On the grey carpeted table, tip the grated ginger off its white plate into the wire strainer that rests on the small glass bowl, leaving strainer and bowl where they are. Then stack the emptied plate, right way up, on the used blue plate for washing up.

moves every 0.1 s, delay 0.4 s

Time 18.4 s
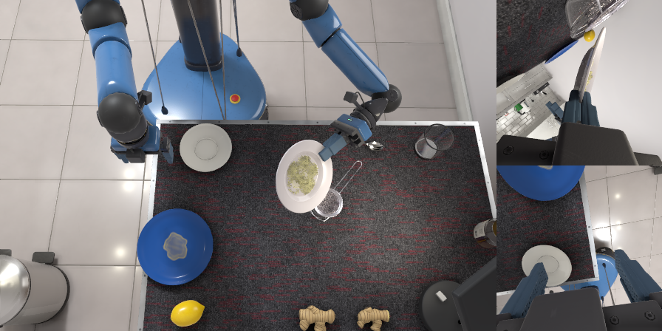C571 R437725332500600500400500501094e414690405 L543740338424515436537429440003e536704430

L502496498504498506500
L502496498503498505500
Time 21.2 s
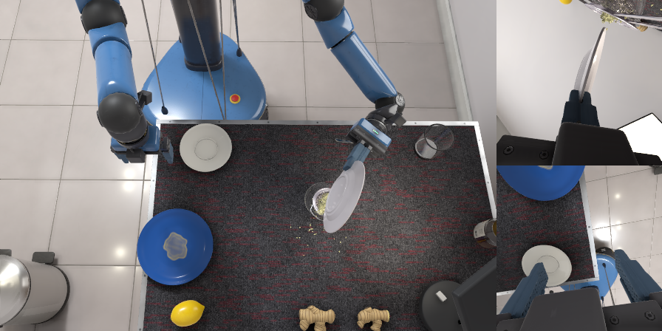C571 R437725332500600500400500501094e414690405 L558731326444491418579521443003e543696424

hold
hold
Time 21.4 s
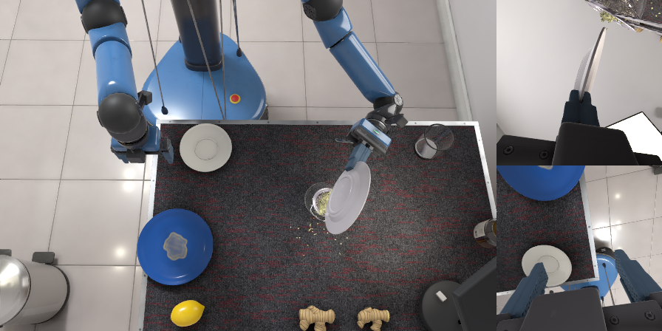C571 R437725332500600500400500501094e414690405 L560731326448488416579529447003e543697424

L499498501
L499497502
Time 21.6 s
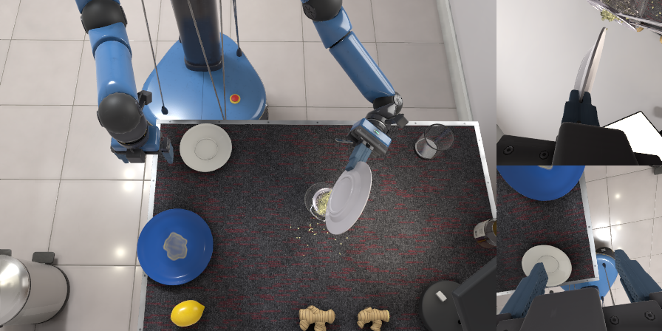C571 R437725332500600500400500501094e414690405 L560731326448488415580530447003e543697425

hold
L499498501
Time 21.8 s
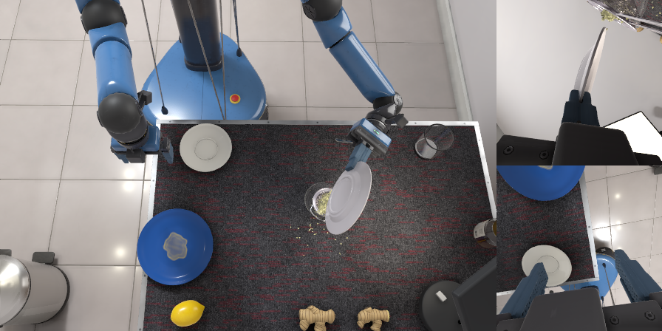C571 R437725332500600500400500501094e414690405 L560731326448488415580529447003e543697425

hold
hold
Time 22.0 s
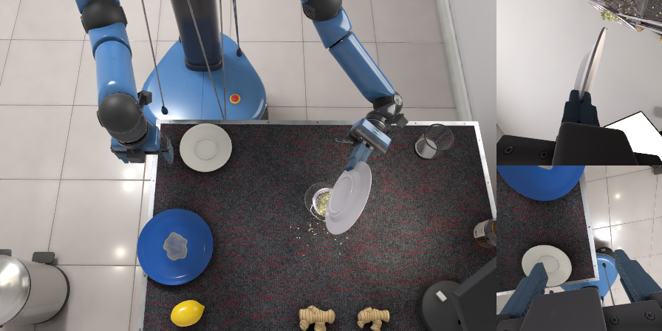C571 R437725332500600500400500501094e414690405 L560731326448488415580529447003e542697425

L496498500498500498500
L491497499497501495500
